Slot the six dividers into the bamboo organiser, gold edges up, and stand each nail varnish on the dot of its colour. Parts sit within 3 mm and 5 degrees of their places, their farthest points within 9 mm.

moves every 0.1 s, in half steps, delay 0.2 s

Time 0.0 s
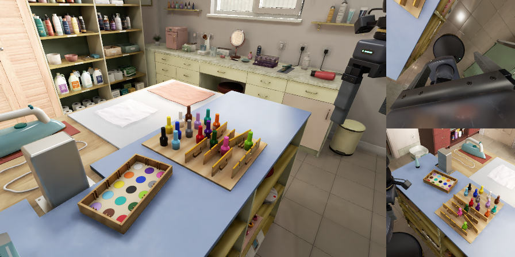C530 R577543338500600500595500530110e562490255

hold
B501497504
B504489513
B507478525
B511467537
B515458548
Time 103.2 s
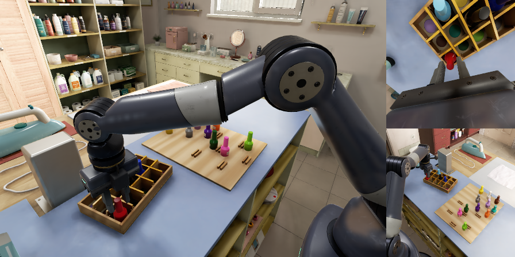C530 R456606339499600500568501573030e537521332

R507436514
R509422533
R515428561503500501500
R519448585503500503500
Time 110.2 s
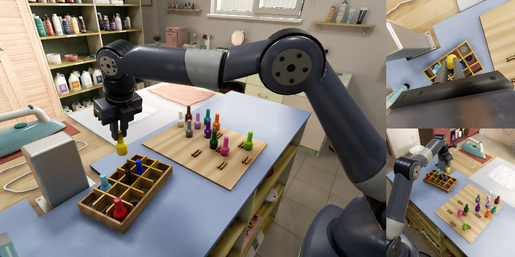C530 R446583377480596519569500573015e541519345

R497502484
hold
hold
R503498501
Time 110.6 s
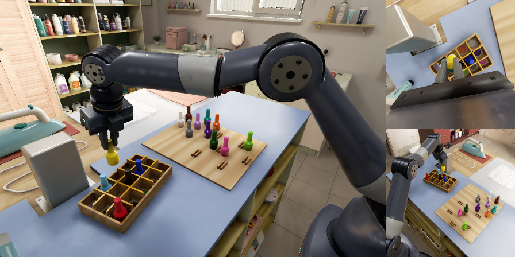C530 R444584370480596518569500573015e538520340

hold
hold
R504496501
R505496502
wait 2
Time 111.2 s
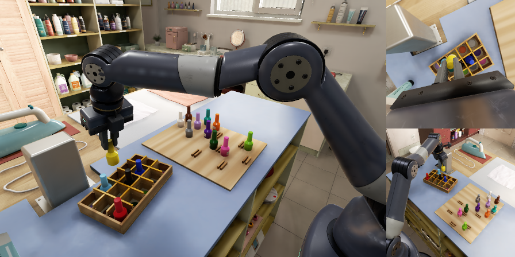C530 R444584370480596518568500573015e538520340

hold
R504514501501500502500
R506534500
R506560500
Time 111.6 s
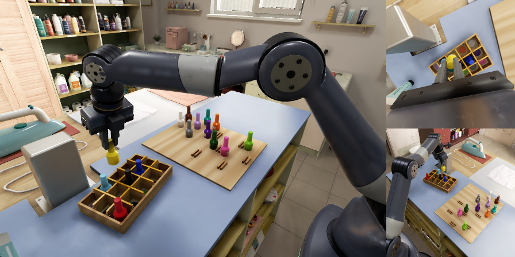C530 R444584370480596518568501573015e539520341

R504576499501500502500
R502572499
R504554501
R504534501
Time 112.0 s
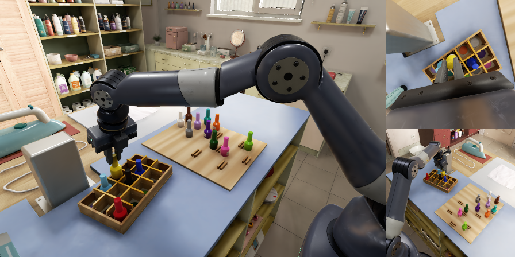C530 R444599370479596519568501573015e538521341

R504518501500500500515
R502508499
R502500499
hold
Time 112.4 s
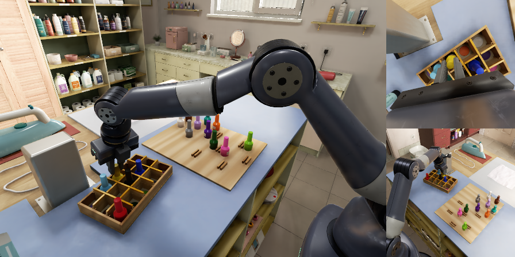C530 R444606370479596519568501573022e536523341

hold
hold
R504480501
R505460502
R516438509
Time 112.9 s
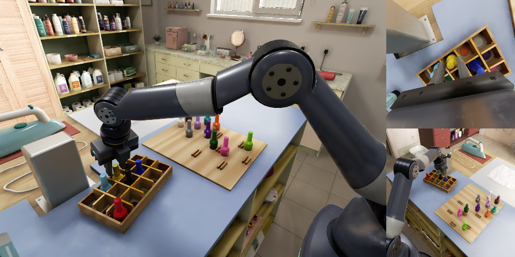C530 R444606370479596519568501573030e536523341

R534428520
R562442538497500497500
R583468552494500494500
R594488558493500492500
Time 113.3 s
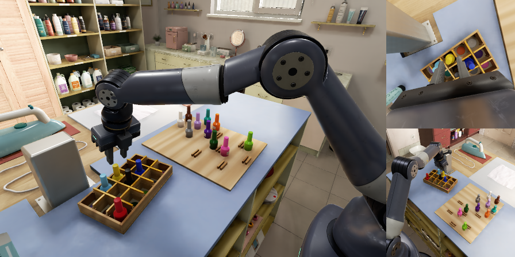C530 R447594372479596519568501573030e541518341

R595496560493500492500
R595498560493502492500
R597498560492500490500
R596500558492500490500
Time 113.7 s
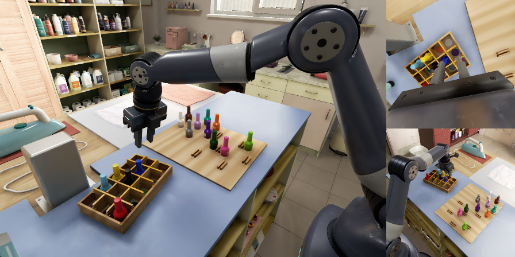C530 R466590384483598514568501573030e552509346

R597500561492500490500
R597500560490500491500
R597502560490500489500
R596506558492500488500
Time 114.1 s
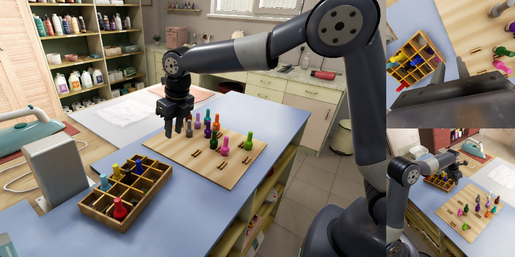C530 R487591398490599508569501573030e562504351

R594508558492500490500
R590512558494500494500
R584520553496500495500
R559524537
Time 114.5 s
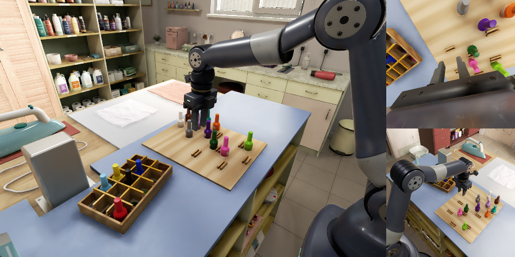C530 R508592411498600501569501573030e569503357

R532524520
R513516508
hold
hold
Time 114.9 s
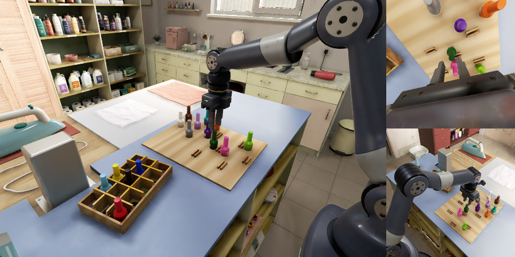C530 R521597419500600499569501573030e573503362

hold
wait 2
R499498498
hold
hold
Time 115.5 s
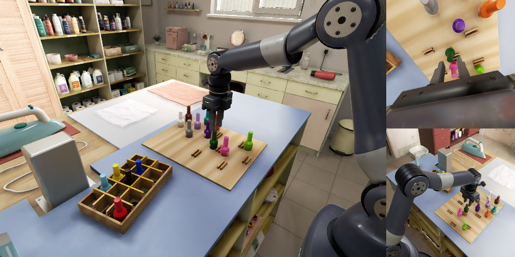C530 R521598420500600499569500573030e573504362

hold
R499516498
R499534498
R502538499
R502534499
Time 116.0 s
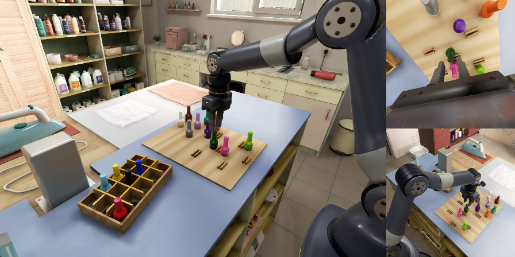C530 R521599420500600500569500573030e572504362

R502518499
R502504499
hold
R502498499500500500470
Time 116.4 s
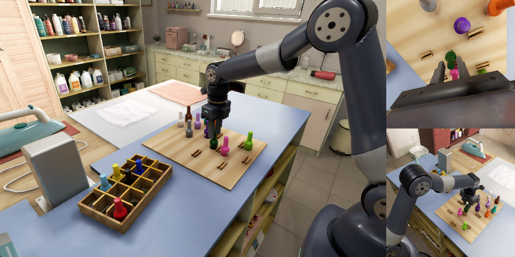C530 R521606420500600499569500573030e571506364

hold
hold
hold
hold
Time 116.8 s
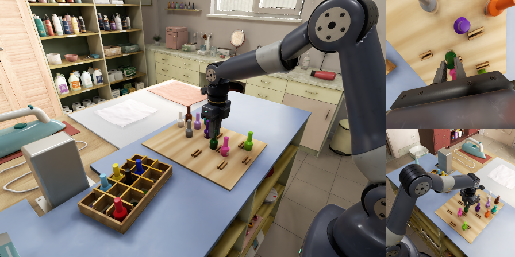C530 R521606420500600499569500573017e571506364

R502500499
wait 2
R502482499
R499462496
R488436483
